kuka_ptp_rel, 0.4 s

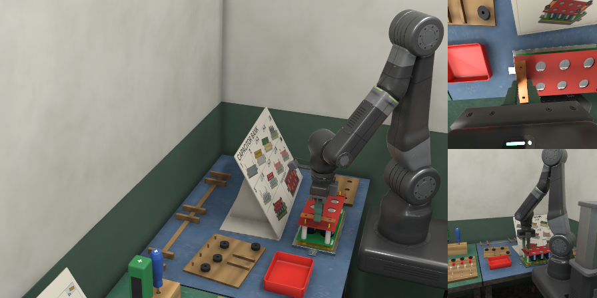R joints -40 16 125 0 39 39, 297 114 895, 0 0 -100, 1 -100 0, 19. Torso joints 424. Base. Camera 108 1512 1766, 29 -85 -43, -94 -33 2

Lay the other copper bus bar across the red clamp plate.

PTP_REL {A1 0.13, A2 1.65, A3 0.59, A4 0.01, A5 -2.24, A6 -0.14}
GRIP(0.0)
